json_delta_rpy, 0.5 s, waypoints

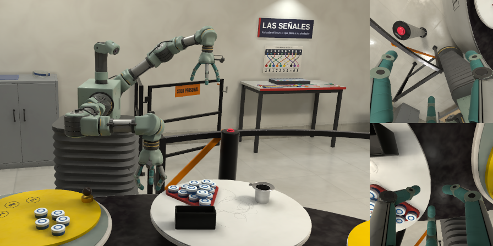R 316 -610 198, 0 0 -100, -86 51 0, 53, tips 0 -34 146, 30 17 146, -30 17 146. L 560 102 500, 0 0 -100, 0 -100 0, 142, tips 0 82 147, 71 -41 147, -71 -41 147. Base. Camera 394 -2067 837, 3 97 -26, 100 -2 4

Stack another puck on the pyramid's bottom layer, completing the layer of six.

{"right": {"position": {"x": -171.0, "y": -120.6, "z": -0.2}, "rotation": {"roll": -0.1, "pitch": 0.3, "yaw": -24.3}, "thumb": {"thumb_x": 0.0, "thumb_y": -0.1, "thumb_z": 0.0}, "index": {"index_x": 0.1, "index_y": 0.0, "index_z": -0.1}, "middle": {"middle_x": -0.1, "middle_y": 0.1, "middle_z": -0.1}}, "left": {"position": {"x": -0.3, "y": -0.1, "z": 0.1}, "rotation": {"roll": 0.0, "pitch": -0.1, "yaw": 0.0}}}
